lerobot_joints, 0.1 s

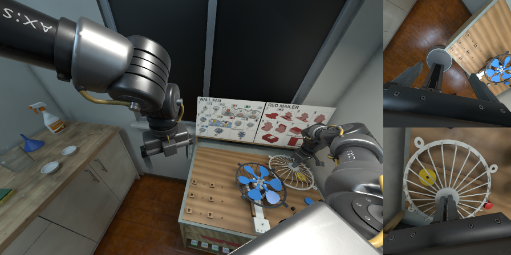R joints 70 70 -124 38 -46 33 -103, 328 -804 951, 0 0 -100, 4 100 0, 5. L joints 139 -10 -113 106 -44 38 -148, 382 -62 1302, 0 0 -100, 0 -100 0, 110. Torso joints 928. Base. Head -22 39. Camera 130 -33 1635, 72 -29 -63, -37 -93 0
{"right_j1.pos": 69.8, "right_j2.pos": 69.6, "right_j3.pos": -124.1, "right_j4.pos": 37.8, "right_j5.pos": -45.7, "right_j6.pos": 33.4, "right_j7.pos": -103.1, "right_grip.pos": 5, "left_j1.pos": 139.2, "left_j2.pos": -9.7, "left_j3.pos": -112.8, "left_j4.pos": 106.3, "left_j5.pos": -44.4, "left_j6.pos": 37.8, "left_j7.pos": -148.2, "left_grip.pos": 100, "t1.pos": 927.8, "forward.pos": 0.0, "left.pos": 0.0, "turn_left.pos": 0.0, "pan.pos": -21.8, "tilt.pos": 39.0}

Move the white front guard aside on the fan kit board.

{"right_j1.pos": 82.4, "right_j2.pos": 74.4, "right_j3.pos": -125.1, "right_j4.pos": 44.8, "right_j5.pos": -55.9, "right_j6.pos": 26.9, "right_j7.pos": -108.1, "right_grip.pos": 0, "left_j1.pos": 139.3, "left_j2.pos": -9.5, "left_j3.pos": -112.7, "left_j4.pos": 106.6, "left_j5.pos": -44.3, "left_j6.pos": 37.6, "left_j7.pos": -148.1, "left_grip.pos": 100, "t1.pos": 927.9, "forward.pos": 0.0, "left.pos": 0.0, "turn_left.pos": 0.0, "pan.pos": -21.9, "tilt.pos": 39.0}
